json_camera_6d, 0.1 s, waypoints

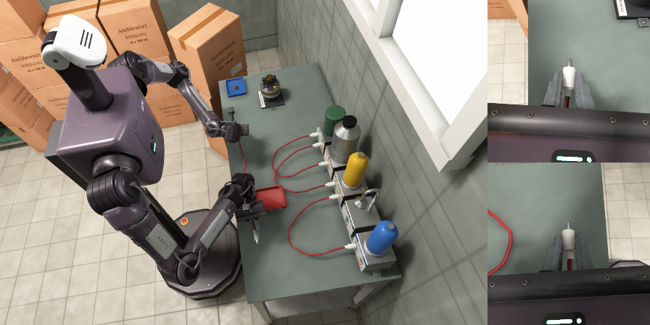R 44 268 1167, 22 94 24, -97 23 0, 16. L -23 -156 1446, 10 -18 98, 99 -6 -11, 16. Base. Camera 1198, -13 -53 -84
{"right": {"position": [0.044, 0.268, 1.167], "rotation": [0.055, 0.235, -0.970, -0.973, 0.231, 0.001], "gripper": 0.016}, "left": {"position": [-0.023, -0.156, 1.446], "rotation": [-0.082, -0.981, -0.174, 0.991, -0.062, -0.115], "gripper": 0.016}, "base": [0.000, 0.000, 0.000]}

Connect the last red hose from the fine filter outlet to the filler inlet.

{"right": {"position": [0.048, 0.256, 1.154], "rotation": [0.101, 0.220, -0.970, -0.959, 0.280, -0.036], "gripper": 0.000}, "left": {"position": [-0.017, -0.162, 1.429], "rotation": [-0.038, -0.983, -0.181, 0.989, -0.012, -0.145], "gripper": 0.000}, "base": [0.000, 0.000, 0.001]}
